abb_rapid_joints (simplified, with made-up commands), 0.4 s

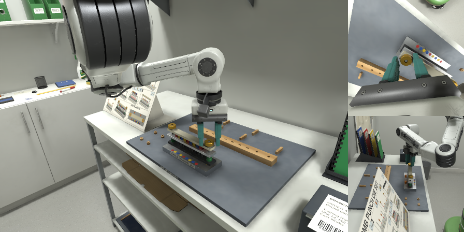R joints -77 67 98 134 -68 -100 -99, 599 34 113, 0 0 -100, -68 74 0, 37. Torso joints 481. Base. Camera 169 -333 443, 58 71 -40, 75 -66 -7
MoveAbsJ [-76.7,67.1,97.9,133.9,-67.8,-100.4,-99.2], v10, fine, tool0;
g_MoveTo 36.7;
Set_torso [481.3];
Set_base [0.0,0.0,0.0];

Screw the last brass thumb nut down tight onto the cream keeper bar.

MoveAbsJ [-77.3,64.5,96.5,133.9,-67.0,-103.2,-150.0], v30, fine, tool0;
g_MoveTo 0.0;
